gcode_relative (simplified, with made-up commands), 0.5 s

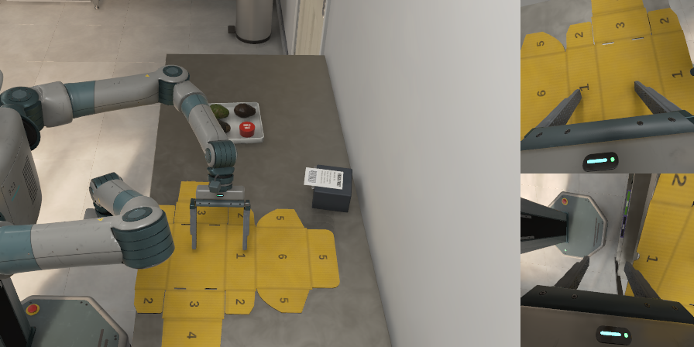R 330 -28 23, -5 -1 -100, 100 0 -5, 84. L 611 19 27, 0 -45 -89, -100 0 0, 128. Base. Camera 658 -1040 1316, 4 72 -69, 100 -1 4

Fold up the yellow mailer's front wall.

T1 G91 G1 X0.0 Y-0.2 Z-6.1
T2 G91 G1 X-0.5 Y-0.2 Z-7.8
